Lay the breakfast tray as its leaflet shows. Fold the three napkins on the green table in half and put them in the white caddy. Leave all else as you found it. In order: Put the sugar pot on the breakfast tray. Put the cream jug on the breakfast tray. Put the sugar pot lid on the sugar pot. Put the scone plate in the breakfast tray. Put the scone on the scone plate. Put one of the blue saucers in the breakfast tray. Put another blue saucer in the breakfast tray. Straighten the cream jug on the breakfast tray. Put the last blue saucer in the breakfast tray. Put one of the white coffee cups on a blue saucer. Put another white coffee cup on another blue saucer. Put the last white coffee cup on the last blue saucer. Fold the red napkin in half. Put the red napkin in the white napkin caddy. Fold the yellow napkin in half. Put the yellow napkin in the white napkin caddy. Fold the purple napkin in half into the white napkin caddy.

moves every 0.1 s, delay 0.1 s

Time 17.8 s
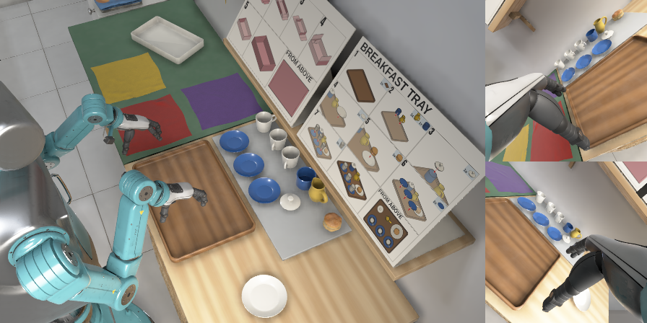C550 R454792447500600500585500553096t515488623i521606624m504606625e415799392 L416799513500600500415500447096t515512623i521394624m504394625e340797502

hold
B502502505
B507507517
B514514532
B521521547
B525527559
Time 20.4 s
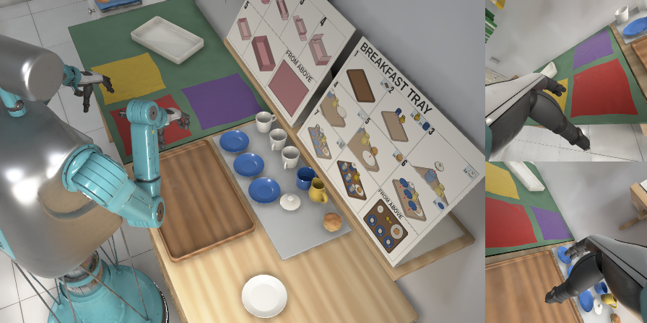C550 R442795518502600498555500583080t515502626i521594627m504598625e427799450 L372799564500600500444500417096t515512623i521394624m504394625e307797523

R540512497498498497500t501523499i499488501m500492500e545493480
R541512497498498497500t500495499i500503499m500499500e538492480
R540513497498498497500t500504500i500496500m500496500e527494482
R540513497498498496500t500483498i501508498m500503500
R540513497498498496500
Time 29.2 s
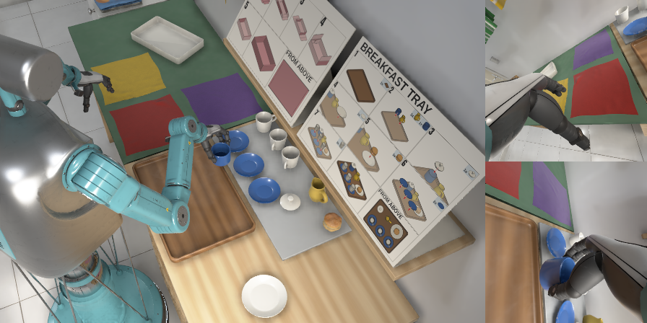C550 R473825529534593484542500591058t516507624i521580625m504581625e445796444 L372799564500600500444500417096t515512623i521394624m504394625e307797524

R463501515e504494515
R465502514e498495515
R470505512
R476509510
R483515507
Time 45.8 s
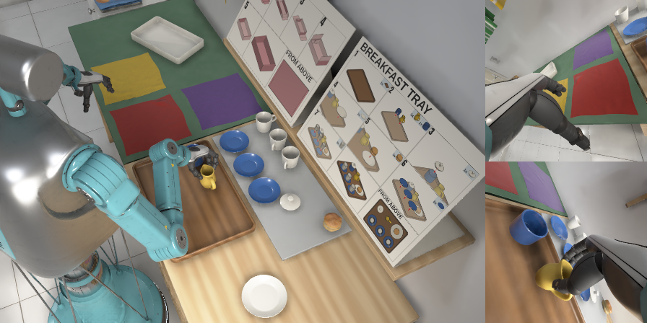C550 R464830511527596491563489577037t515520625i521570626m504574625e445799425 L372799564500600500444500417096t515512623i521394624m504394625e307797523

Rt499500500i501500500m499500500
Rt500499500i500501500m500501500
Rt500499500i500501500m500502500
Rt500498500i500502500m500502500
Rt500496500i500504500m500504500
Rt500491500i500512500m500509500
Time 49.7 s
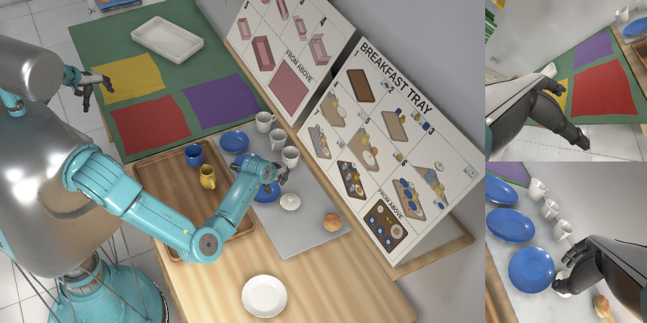C550 R523829494502600499563499577040t515519625i521574625m504574626e470781413 L372799564500600500444500417096t515512623i521394624m504394625e307797523

R522517494500500501500
R514517496
R507515498500500500500
R503512499
R501509500
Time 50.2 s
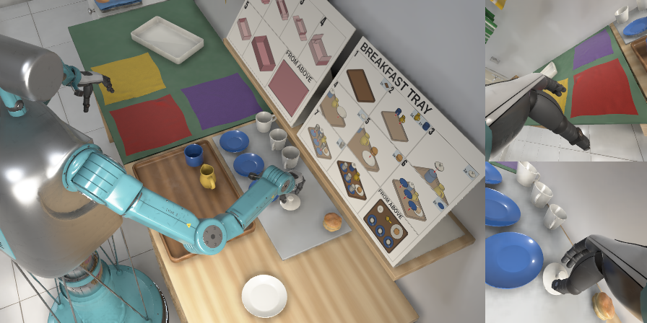C550 R533836491499600500563500578040t515519625i521574625m504574626e472780418 L372799564500600500444500417096t515512623i521394624m504394625e307797523

R501506500
hold
R500501500
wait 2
Rt500506500i500495500m500494500
hold
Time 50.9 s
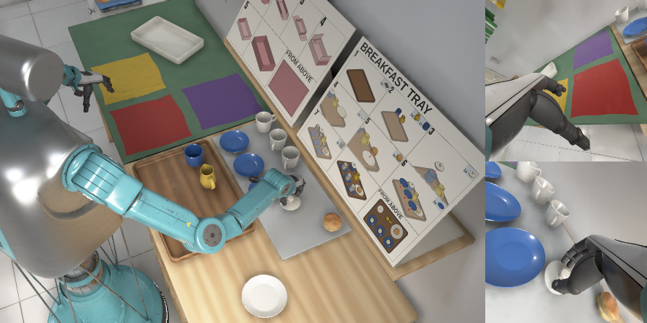C550 R533839491500600500563500578040t515519625i521574625m504574626e471780419 L372799564500600500444500417096t515512623i521394624m504394625e307797523

Rt500506500i500495500m500494500
Rt500506500i500495500m500494500
Rt500506500i500495500m500494500
Rt500506500i500495500m500494500
Rt500505500i500495500m500494500
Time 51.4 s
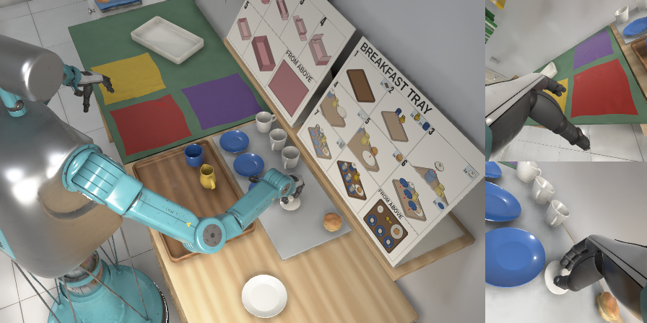C550 R533839491500600500563500578022t515529625i521566625m504564626e471780419 L372799564500600500444500417096t515512623i521394624m504394625e307797523

Rt500506500i500495500m500494500
Rt500504500i500494500m500494500
Rt500501499i500494500m500499499
Ri500494500
Ri500494500
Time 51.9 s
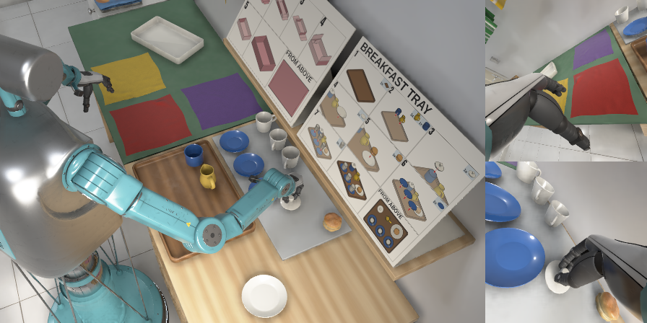C550 R533839491500600500563500578012t516532625i521558626m504559627e471780419 L372799564500600500444500417096t515512623i521394624m504394625e307797523

Rt500503499i500498499m501498499
Rt500508498i500497498m501497499
Rt501513496i500495497m500495498
Rt500511497
hold
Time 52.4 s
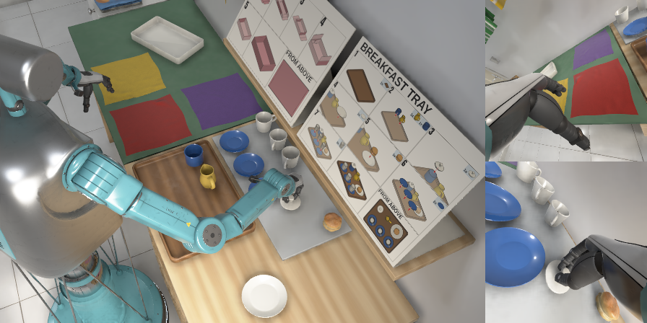C550 R533839491500600500563500578008t516534624i521555625m504559625e471780419 L372799564500600500444500417096t515512623i521394624m504394625e307797523

hold
R499497500i499496499
R499494500m501495498
R498489501
R495485504
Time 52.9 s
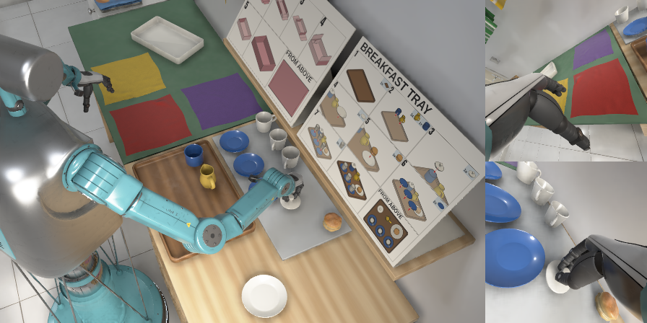C550 R533838491500600500563500577007t516535624i521554625m503559625e471780419 L372799564500600500444500417096t515512623i521394624m504394625e307797523

R490483508
R484484513500499500500
R477486520500498500500
R471489525
R469490528500498500500
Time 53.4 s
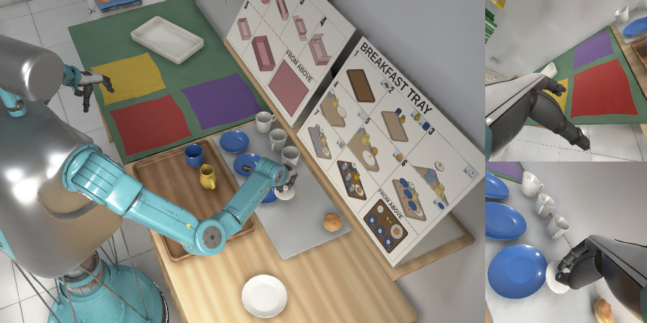C550 R527830497500600500562500578007t516534624i521554625m504559625e471780418 L372799564500600500444500417096t515512623i521394624m504394625e307797523

R468491528500498500500t500510497i499495498m500494498
R467491529500497501500t501511497i499494498
R467491529t501512497
R467491529500498500500t501512496i500493497
R467491528500498500500t500512496
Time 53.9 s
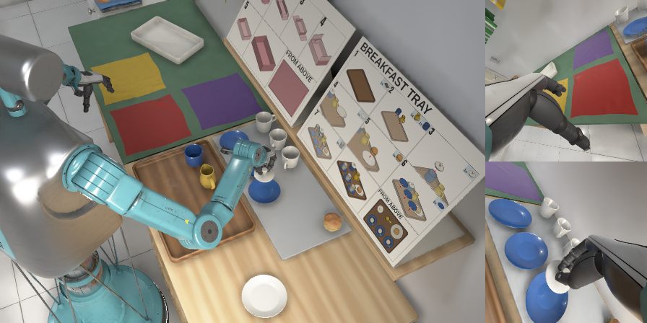C550 R510826511499600500559500580007t516535624i521554625m503559625e468784425 L372799564500600500444500417096t515512623i521394624m504394625e307797523

R466493526500497500500m501494497
R465494524t500510497i499496498
R462496521500498500500t499508498i499498499m501495498
R460497518500498500500
R459499516500498501500i500496499
